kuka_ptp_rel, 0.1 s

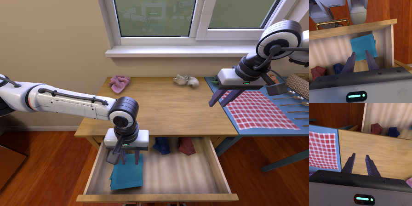R joints 119 58 -110 113 -85 80 -127, 470 -267 968, 23 0 -97, 0 100 0, 41. L joints 89 28 -101 123 91 -85 95, 291 95 829, -13 8 -99, 0 100 8, 38. Torso joints 318. Base. Head 0 45. Camera 151 0 1289, 71 0 -71, 0 -100 0

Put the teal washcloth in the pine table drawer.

R: PTP_REL {A1 -0.07, A2 0.80, A3 0.06, A4 0.49, A5 -0.58, A6 -0.68, A7 -0.06}
L: PTP_REL {A1 -0.15, A2 2.61, A3 0.31, A4 1.14, A5 -0.36, A6 0.93, A7 -1.59}
